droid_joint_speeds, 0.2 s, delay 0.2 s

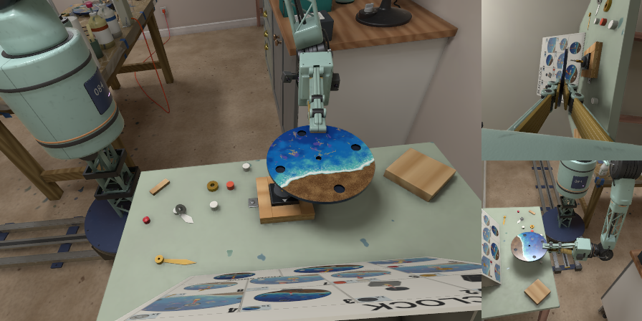R joints 3 73 91 -83 91 75, 772 -376 109, -19 -98 -2, 1 1 -100, 8. Torso joints 231. Camera 631 -841 493, -5 71 -70, 99 -3 -11

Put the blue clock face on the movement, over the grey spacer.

[0.04, 0.03, -0.01, 0.14, 0.04, 0.05, 1.00, 0.000]
